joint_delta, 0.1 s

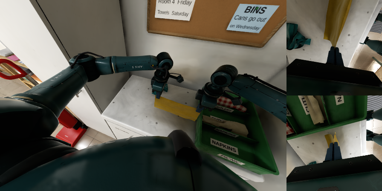R joints 69 39 -75 103 74 -96 -22, 450 -156 161, 1 -1 -100, -99 12 -1, 2. L joints 78 22 -85 88 -101 90 -29, 476 56 159, -1 -1 -100, -99 10 1, 2. Torso joints 506. Base. Camera 103 24 581, 62 20 -75, 31 -95 0

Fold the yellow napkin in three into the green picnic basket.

R538508505500536479496503 L526487515488522527499503 B500500500
